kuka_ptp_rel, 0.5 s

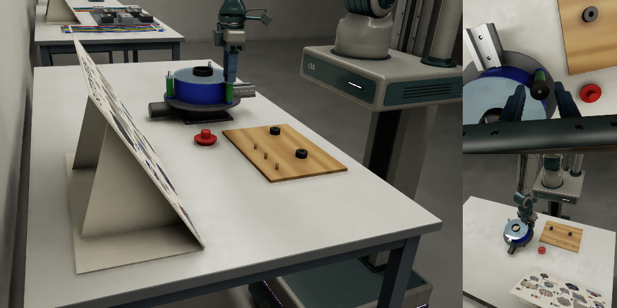R joints -8 28 -17 129 19 25 -15, 437 -48 134, 0 0 -100, 18 98 0, 41. Torso joints 612. Base. Camera 897 981 431, -38 -82 -42, -92 40 4

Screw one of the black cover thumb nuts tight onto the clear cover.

PTP_REL {A1 14.05, A2 -0.82, A3 15.95, A4 -0.15, A5 -17.36, A6 -1.04, A7 -42.95}
